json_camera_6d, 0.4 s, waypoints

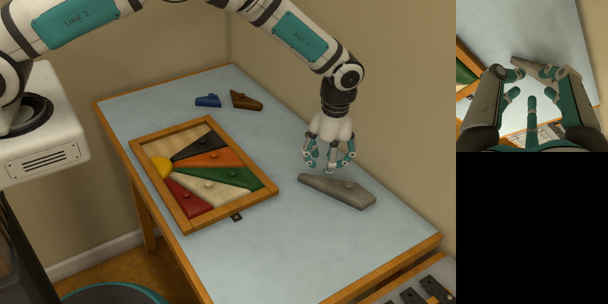R 243 20 1006, 1 76 65, 57 53 -63, 48, tips 0 -32 147, 31 -10 147, 19 26 146, -19 26 147, -30 -10 147. Base. Camera 763, -2 -76 -65
{"arm": {"position": [0.243, 0.020, 1.006], "rotation": [0.822, -0.377, 0.426, 0.569, 0.532, -0.627], "gripper": 0.048, "thumb": [0.000, -0.032, 0.147], "index": [0.031, -0.010, 0.147], "middle": [0.019, 0.026, 0.146], "ring": [-0.019, 0.026, 0.147], "little": [-0.030, -0.010, 0.147]}, "base": [0.000, 0.000, 0.000]}

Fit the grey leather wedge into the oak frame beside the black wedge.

{"arm": {"position": [0.305, 0.057, 0.998], "rotation": [0.738, -0.447, 0.506, 0.675, 0.469, -0.569], "gripper": 0.048, "thumb": [0.000, -0.032, 0.147], "index": [0.031, -0.010, 0.147], "middle": [0.018, 0.026, 0.147], "ring": [-0.019, 0.025, 0.147], "little": [-0.030, -0.010, 0.147]}, "base": [0.000, 0.000, 0.000]}
